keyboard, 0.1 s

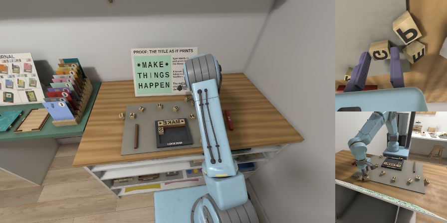R 162 581 656, 0 100 0, -13 0 99, 36. Camera 620, 0 72 69, 100 0 0

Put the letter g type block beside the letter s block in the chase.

> x36
